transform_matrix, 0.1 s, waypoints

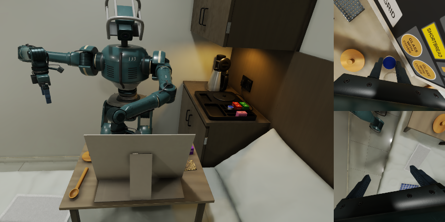R 361 -328 1056, 0 0 -100, 79 61 0, 110. L 603 113 892, 12 18 -98, 81 -59 -1, 35. Base. Camera 1296 263 1494, -89 1 -45, -2 100 7
right matrix: -0.610 0.792 -0.001 0.361 0.792 0.610 0.001 -0.328 0.001 0.000 -1.000 1.056; gripper: 0.110
left matrix: 0.581 0.805 0.119 0.603 0.784 -0.593 0.185 0.113 0.219 -0.014 -0.976 0.892; gripper: 0.035
base: 0.000 0.000 0.000

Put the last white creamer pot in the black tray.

right matrix: -0.620 0.785 0.002 0.361 0.785 0.620 -0.003 -0.328 -0.004 -0.001 -1.000 1.057
left matrix: 0.473 0.876 0.095 0.565 0.853 -0.482 0.199 0.155 0.220 -0.013 -0.975 0.933; gripper: 0.034
